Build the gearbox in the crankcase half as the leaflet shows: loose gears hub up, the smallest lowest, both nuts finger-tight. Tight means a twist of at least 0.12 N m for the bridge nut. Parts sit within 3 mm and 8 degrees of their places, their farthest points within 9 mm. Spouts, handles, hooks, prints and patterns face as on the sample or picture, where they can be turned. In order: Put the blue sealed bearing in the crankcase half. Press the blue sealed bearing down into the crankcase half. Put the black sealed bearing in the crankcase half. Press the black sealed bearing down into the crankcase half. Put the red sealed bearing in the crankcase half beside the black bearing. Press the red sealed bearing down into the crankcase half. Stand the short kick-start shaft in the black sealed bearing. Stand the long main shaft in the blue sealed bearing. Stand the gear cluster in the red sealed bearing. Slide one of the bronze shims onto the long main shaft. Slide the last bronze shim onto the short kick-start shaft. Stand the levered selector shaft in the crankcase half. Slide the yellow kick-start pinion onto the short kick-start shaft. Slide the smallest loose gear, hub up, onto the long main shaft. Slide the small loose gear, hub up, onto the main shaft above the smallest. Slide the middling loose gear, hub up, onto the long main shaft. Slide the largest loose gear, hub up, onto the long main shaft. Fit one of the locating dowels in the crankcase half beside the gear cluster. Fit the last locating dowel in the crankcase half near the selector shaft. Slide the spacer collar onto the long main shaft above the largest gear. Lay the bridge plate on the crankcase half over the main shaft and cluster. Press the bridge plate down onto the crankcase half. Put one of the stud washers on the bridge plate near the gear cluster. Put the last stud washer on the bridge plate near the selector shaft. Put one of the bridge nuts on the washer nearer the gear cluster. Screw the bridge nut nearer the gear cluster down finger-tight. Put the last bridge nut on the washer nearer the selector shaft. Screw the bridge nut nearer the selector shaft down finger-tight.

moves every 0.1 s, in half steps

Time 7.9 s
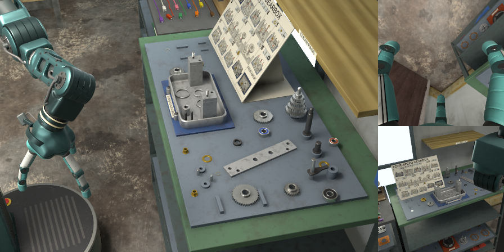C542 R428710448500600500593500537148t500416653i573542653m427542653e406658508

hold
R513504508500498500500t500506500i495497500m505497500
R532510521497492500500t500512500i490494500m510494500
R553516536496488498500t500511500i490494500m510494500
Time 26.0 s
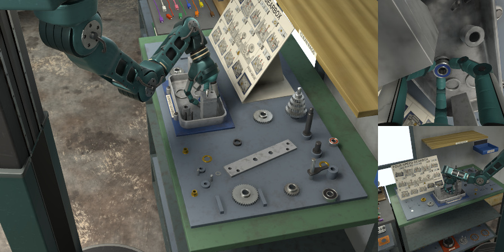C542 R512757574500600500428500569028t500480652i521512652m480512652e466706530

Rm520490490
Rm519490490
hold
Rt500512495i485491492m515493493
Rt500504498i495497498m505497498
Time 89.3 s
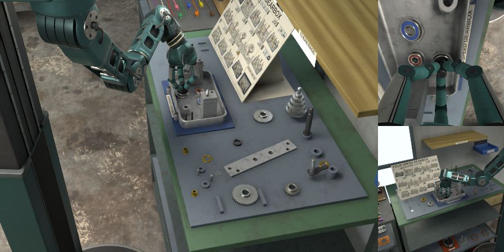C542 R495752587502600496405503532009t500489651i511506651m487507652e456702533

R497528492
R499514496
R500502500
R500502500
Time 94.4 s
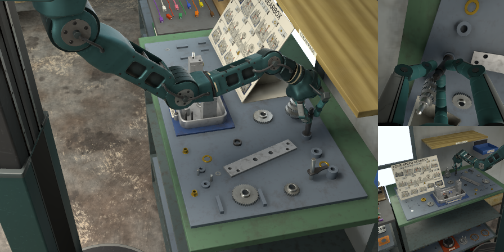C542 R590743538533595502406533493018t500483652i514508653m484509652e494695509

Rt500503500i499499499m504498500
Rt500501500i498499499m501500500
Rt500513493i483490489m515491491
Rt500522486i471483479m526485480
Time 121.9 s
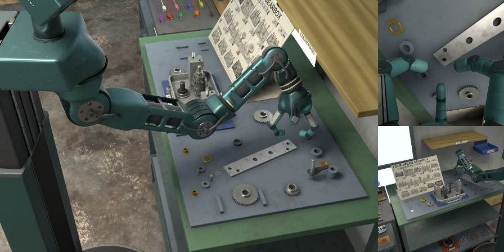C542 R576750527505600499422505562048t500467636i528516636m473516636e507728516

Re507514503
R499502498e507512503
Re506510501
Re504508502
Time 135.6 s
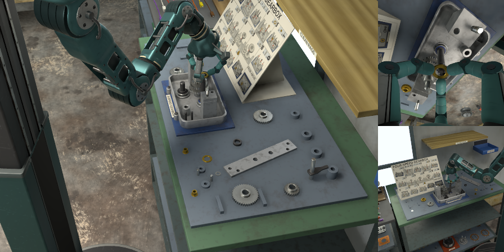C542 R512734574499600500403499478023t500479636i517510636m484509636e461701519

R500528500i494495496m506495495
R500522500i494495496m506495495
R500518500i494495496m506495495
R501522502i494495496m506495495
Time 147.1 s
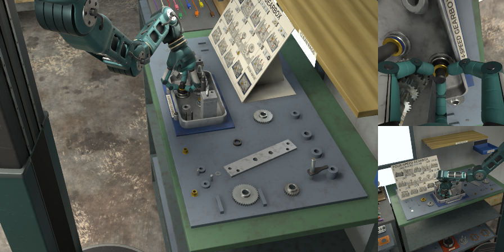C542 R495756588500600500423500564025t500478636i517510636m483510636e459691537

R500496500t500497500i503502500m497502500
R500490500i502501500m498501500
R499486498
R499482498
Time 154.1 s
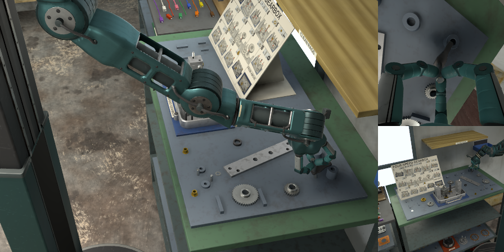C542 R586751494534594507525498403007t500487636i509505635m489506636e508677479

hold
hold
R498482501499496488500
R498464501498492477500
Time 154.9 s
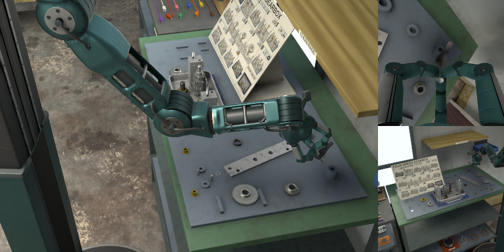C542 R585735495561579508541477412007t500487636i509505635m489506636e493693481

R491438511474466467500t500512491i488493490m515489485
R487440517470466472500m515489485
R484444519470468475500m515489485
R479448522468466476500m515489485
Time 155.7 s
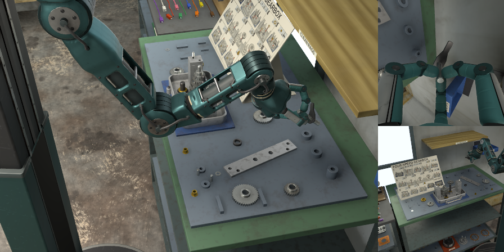C542 R576714506581557512557426465007t500487636i509505635m489506636e482700488

R465486540464466484500m515489485
R465494540462466485500m515489485
R463496541461468486500m515488484
R463498541461468486500m515488484
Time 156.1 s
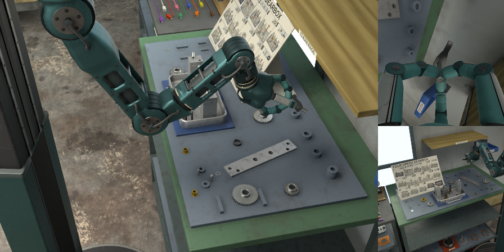C542 R568712515583552517553415503007t500487636i509505635m489506636e476703493

R462500540461468486500m515488484
R463500537462468488500m515488484
R461500535460468489500m515488484
R460500534460466489500m515488484
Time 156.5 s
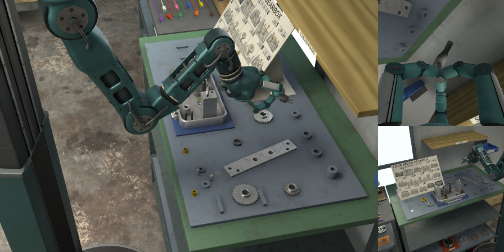C542 R559712524583551523540418541007t500487636i509505635m489506636e469705497

R460500534460466489500m515488484
R462500533460468489500m515488484
R461500531460468492500m515488484
R458500530460466492500i489493492m515488484
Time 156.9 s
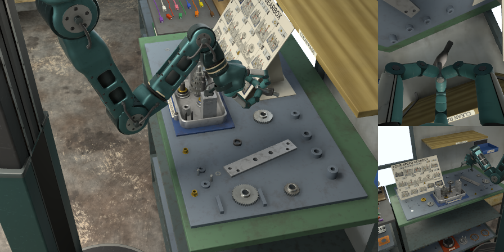C542 R550712531580553528520433572007t500487636i509505635m489506636e462707499

R458498530461466491500i489493492m515488484
R458498530463464493500i489493492m515488484
R458498530461464494500i489493492m515487484
R458500528461464494500i489493492m515487483
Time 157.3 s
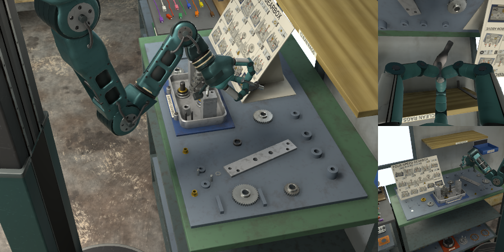C542 R542712537576557532497454589007t500487636i509505635m490506636e456709499

R458500528464464494500i489493492m515487483
R457498529465462496500i489493492m515487483
R456498527465462496500i489493492m515487483
R456500524465462496500i490493492m515487483
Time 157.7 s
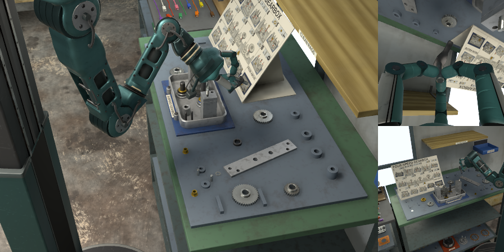C542 R532712543568564535470481593007t500487636i509505635m490506636e451709498

R456500527466460497500i490493493m515487483
R456500527466460500500i490493493m515487483
R454500526467458502500i490493493m515487483
R454502526468458501500i490493493m515487483
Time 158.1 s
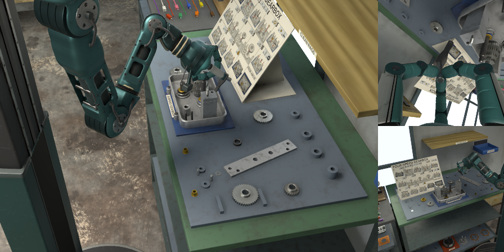C542 R522713549557573537442504581007t500487636i509505635m490506636e448710498

R453506527470458502500i490493493m515487483
R454510528469458505500i490493493m515487483
R456516527470456507500i490493493m515487483
R456522527470456507500i490493493m515487483
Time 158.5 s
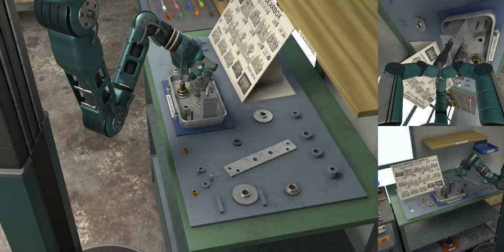C542 R510716556541585534417520551007t500487636i509505635m490506636e447710498

R457528526470458509500i490493493m515487483
R460534524469460512500i490493493m515487483
R468542521469460515500i490493493m515487483
R474548519470460517500i490493493m515487483
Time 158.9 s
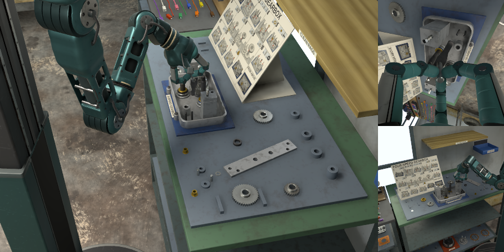C542 R501725560523595522404520518007t500487636i509505635m490506636e447710501

R481552514467464519500i490493493m515487483
R490554510466468522500i490493494m515487483
R496550508469476522500i490493494m515487483
R501542504472484523500t500513491i490493494m515486483
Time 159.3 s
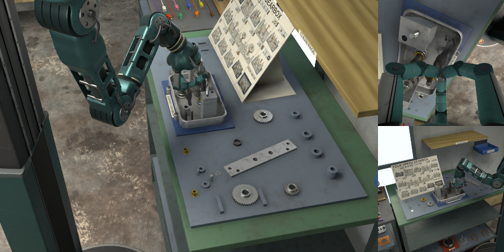C542 R499737562505600501400505493007t500487636i509505636m490506636e450708506

R500522500483490515500i491493493m515486483
R500506500i491493493m515486483
R499500498500500500500i491493493m515486483
Ri491493493m515486482
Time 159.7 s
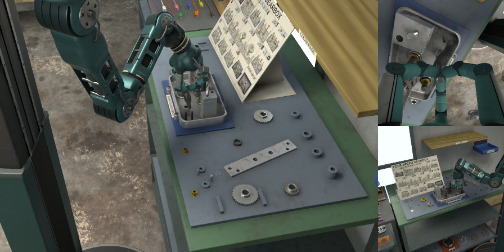C542 R499739562500600496400500490007t500487636i509505636m490506636e452707509

Ri491493493m515486482
Ri491493493m515486482
Ri491493493m515486482
R500502500i491493493m515486482
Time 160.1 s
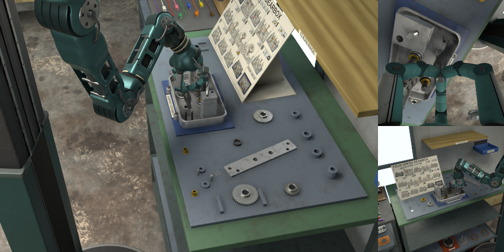C542 R499739562500600496400500490007t500487636i509505636m490506636e452707509

Ri491493493m515486482
Ri491494493m515486482
Ri491494493m515486482
Ri491494493m515486482
R498500501498498501500i491494493m515486482
R497504502498492504500i491494493m515486482
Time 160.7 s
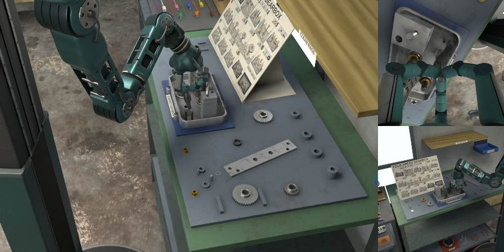C542 R498739562500600495401500490007t500487636i509505636m490506636e452707509

R497506502496490505500i491494493m515486482
R499508498i491494493m515486482
R499508498i491494494m515486482
R500510500i491494494m515486482
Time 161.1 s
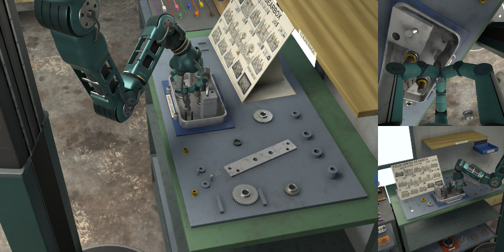C542 R498741562498600494401497486007t500487636i509505636m490506636e452707509

R500506500i492494494m515486482
R500502500t499513490i492494494m515486482
Ri491494494m515486482
Ri492494494m515486482
Ri492494494m515486482
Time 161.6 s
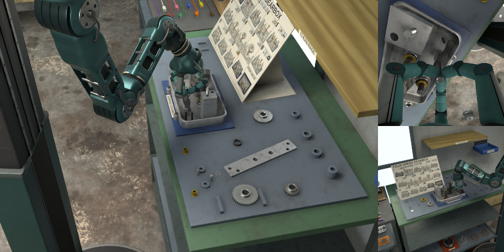C542 R498742562498600494401497486007t500487636i509505636m490506636e452707509

R500504500i492494494m515486482
R500512500i492494494m515485482
R499520498i492494494m515485482
R499524498i492494494m515485482
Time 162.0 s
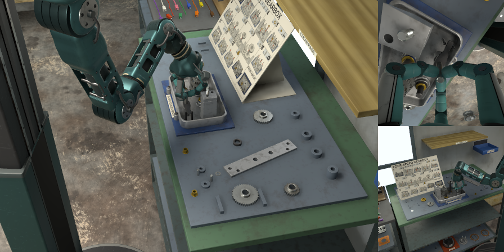C542 R498745562498600494401497486007t500487636i509505636m490506636e452707508

R499520498i492494494m515485482
R499514498i492494494m515485482
R499510498i492494494m515485482
R498510497t499512491i492494494m514486483
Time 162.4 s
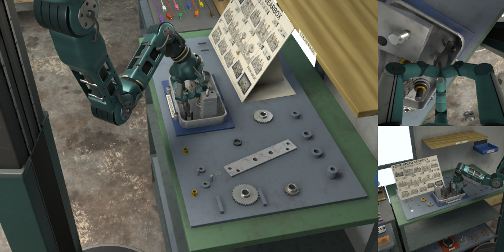C542 R498747562498600494401498486007t500487636i509505635m490506635e451708507

Ri492494495m514486484
R499506498i492494495m514486484
R500504500i492494495m514486484
Ri492494495m514485484
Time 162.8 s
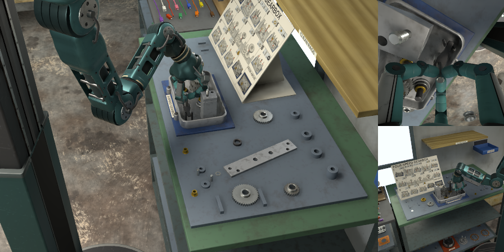C542 R498747562498600494401497486007t500487636i509505635m490506635e451708507

Ri492494495m514485484
Rt499512491i492494495m514485484
Rt499512491i492494495m514485484
Rt500507496i495496498m509492492
Rt500501500i499499500m501499500
R499502498t500499500i501500500m499500500
Rt500498500i501501500m499501500
R500500500t500498500i502501500m498501500
R500500500t500497500i502501500m498501500
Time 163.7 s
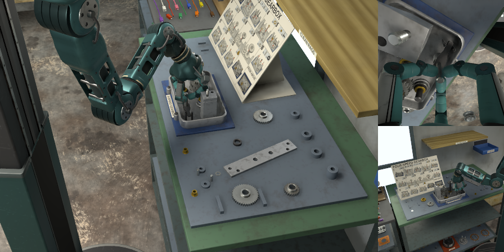C542 R498747562498600494401497486011t500485636i511506636m488507636e451708507

Rt500497500i503502500m497502500
Rt500499500m498501500
Ri503502500
R500492500t500496500i505503500m496502500
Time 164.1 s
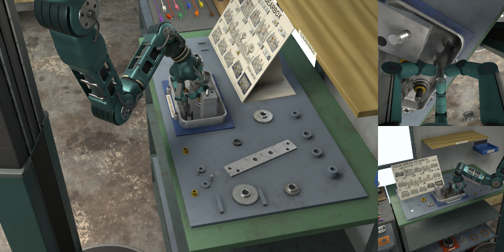C542 R498747562498600494401497486016t500483636i513508636m486508636e451708507

R500480500t500490501i510506501m491505501
R499470498t500486502i512507501m488507501
R495466496501502502500t500490501
R489472488500504500500
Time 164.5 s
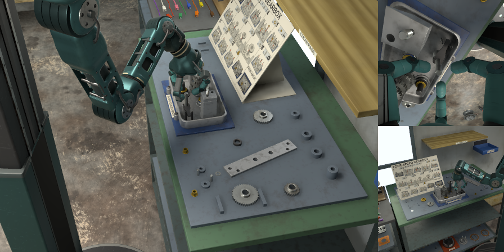C542 R497741561498600494401497486041t500470638i524514637m476514637e452707508

R480486480500506500500t500498499
R473498473500508500500
R469504468502512499500
R469508461502516499500
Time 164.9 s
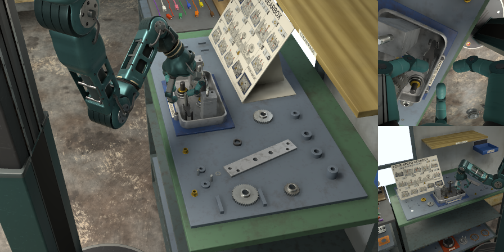C542 R492740556498600495400498493045t500469637i527515637m473515637e449709503

R471514449502520499500
R487518441502522499500
R515522442502520499500
R535520453499518498500
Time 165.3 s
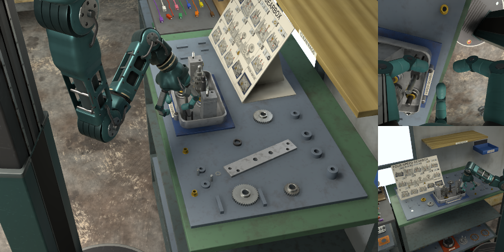C542 R490744544499600497400499508045t500469637i527515637m473515637e444711493

R534514465499512498500
R525508480500506500500
R511504492
hold
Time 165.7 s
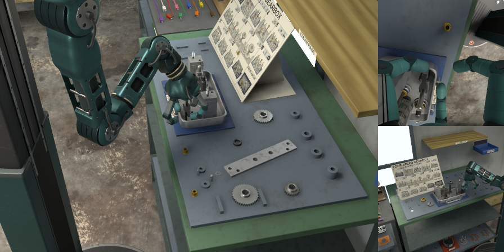C542 R495746539498600497401499514045t500469637i527515637m473515637e444711492

hold
hold
B500500498
B500500493
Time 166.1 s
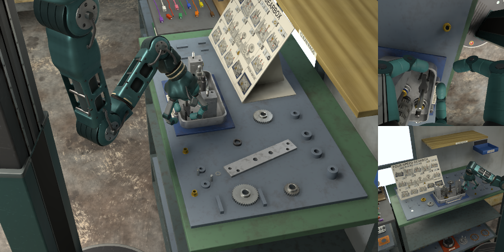C542 R495746539499600497401499514045t500469637i527515637m473515637e444711492

B499500484
B498500475
B498500466
R500500497 B498500458
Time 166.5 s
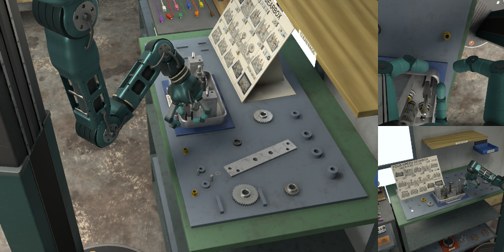C542 R498746533498600497402499521045t500469637i527515637m473515637e444711490

B498500450
R502500499500502500500 B497500444
B496500438
B496500433
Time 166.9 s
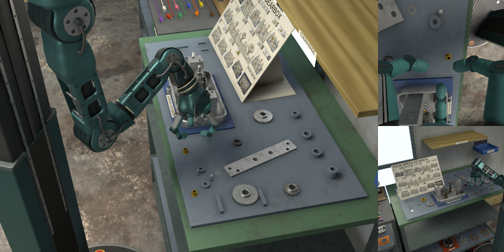C542 R504746520498600497407499538045t500469637i527515637m473515637e443711486

B496500428
B496500425
B496500421
B496500419
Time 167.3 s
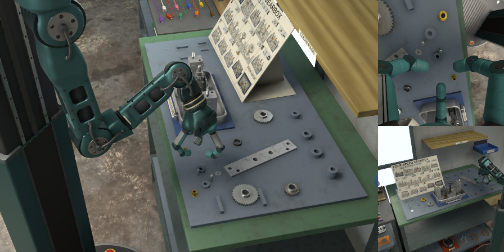C542 R507746500497600498419499558045t500469637i527515637m473515637e440711481

B496500419
B495500419
B495500421
B496500422
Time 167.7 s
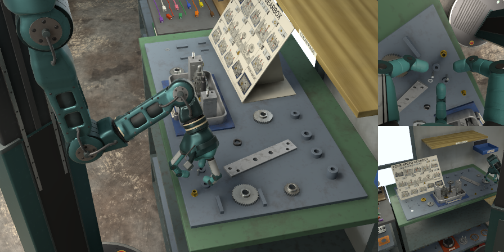C542 R506746478497600499435499576045t500469637i527515637m473515637e436711477

B496500425
B496500429
B496500435
B497500440
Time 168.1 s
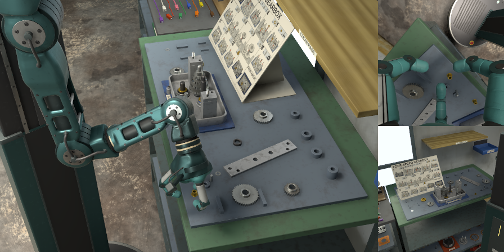C542 R500746460497600499453499588045t500469637i527515637m473515637e432711474

B497500446
B497500454
B498500462
B498500470
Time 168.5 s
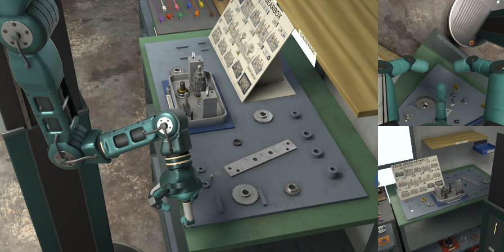C542 R495746449497600500467499594045t500469637i527515637m473515637e429711472

B499500478
R501500502 B499500487
hold
B495500507
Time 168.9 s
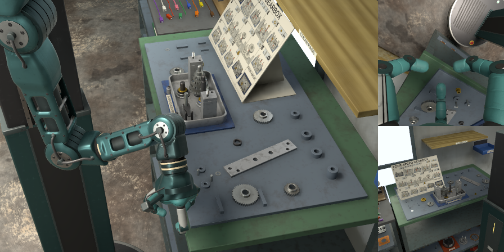C542 R492746446497600500471499596045t500469637i527515637m473515637e428711472

B488500520
B480499533
R499498508499498498500 B473499543
B467499551
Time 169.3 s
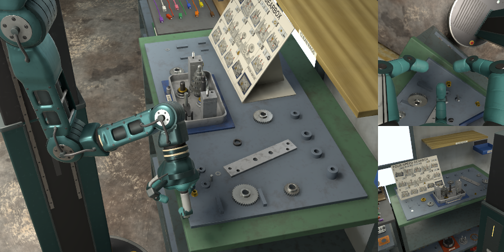C542 R493746460497600500462499592045t500469637i527515637m473515637e426711480

B461498560
B457497568
B455497572
R498498501 B453497573
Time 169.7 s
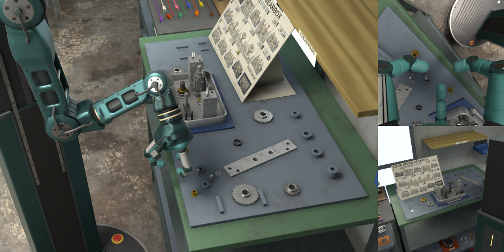C542 R489746494497600499444499583045t500469637i527515637m473515637e419711500

B452497575
B454497574
B457497570
B460497563
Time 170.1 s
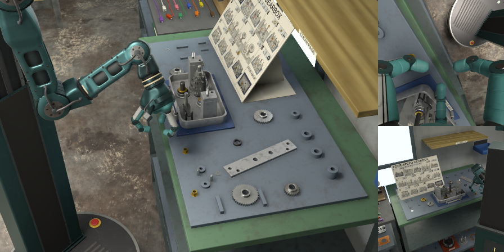C542 R477746529498600498426500568045t500469637i527515637m473515637e408711519

B465498555
B471498545
B478499535
B485499522
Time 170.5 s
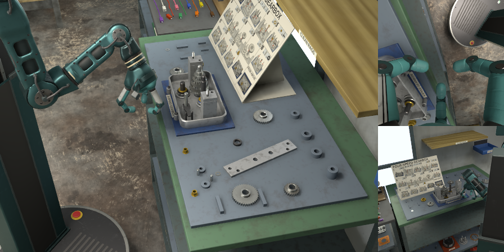C542 R465746549498600498418500557045t500469637i527515637m473515637e398711530

R504502495 B493499511
B500499508
B506499515
B511500529
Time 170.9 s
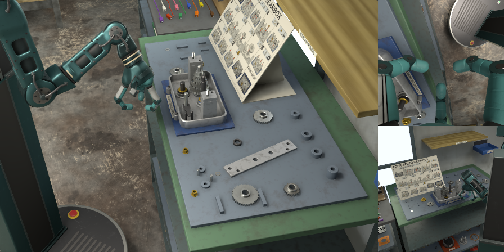C542 R463746552498600498416500554045t500469637i527515637m473515637e397711531

B516500542
R501500502 B520500553
B523501562
R501500502 B526501571
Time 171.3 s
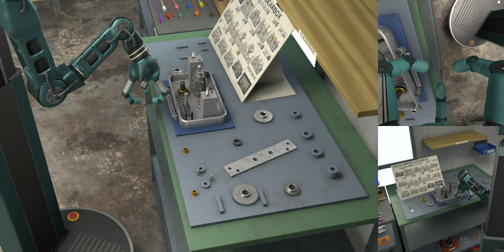C542 R468746562498600498409499541045t500469637i527515637m473515637e405711531

R501500502 B528502576
B530502580
B531502581
B530502580
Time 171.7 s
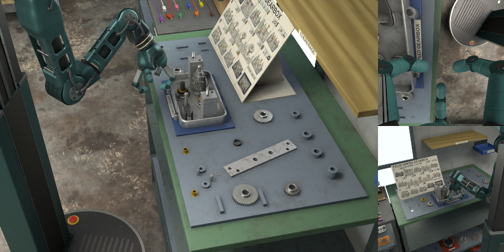C542 R471746575499600497403499523045t500469637i527515637m473515637e418711533

B528502577
B527502571
B524502564
B520502554
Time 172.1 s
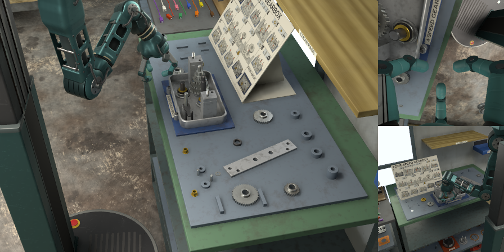C542 R472746591499600497400499501045t500469637i527515637m473515637e428711538

B516502542
B512501529
R499500498 B507501516
R500500497
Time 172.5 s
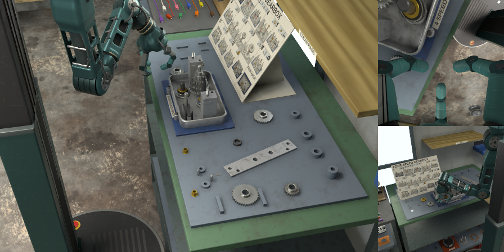C542 R471746600500600497401499489045t500469637i527515637m473515637e432711541

hold
hold
hold
hold
